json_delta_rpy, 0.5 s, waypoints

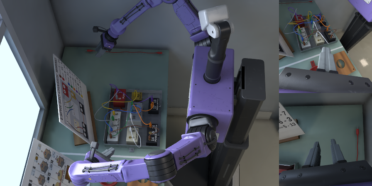R 625 -304 150, 56 18 -81, 30 -95 -1, 29. L 427 291 237, -35 -74 -57, -91 42 0, 0. Base. Camera 164 906 1624, 11 -55 -83, -99 -15 -3

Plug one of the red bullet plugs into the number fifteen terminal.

{"right": {"position": {"x": 13.2, "y": -97.6, "z": -54.8}, "rotation": {"roll": 3.7, "pitch": -12.9, "yaw": -34.2}}, "left": {"position": {"x": 0.0, "y": 0.3, "z": 0.1}, "grip": 0.01}, "base": {"forward": 0.0, "left": 0.1, "turn_left": 0.0}}
